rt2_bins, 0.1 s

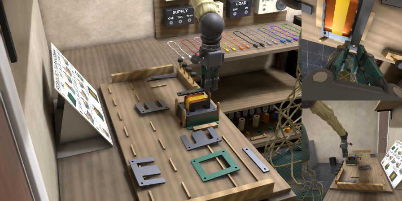R 621 -134 126, 0 0 -100, -24 -97 0, 19. Camera 1353 738 728, -41 -76 -51, -86 50 -5

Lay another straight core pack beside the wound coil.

0 128 128 128 128 128 128 234
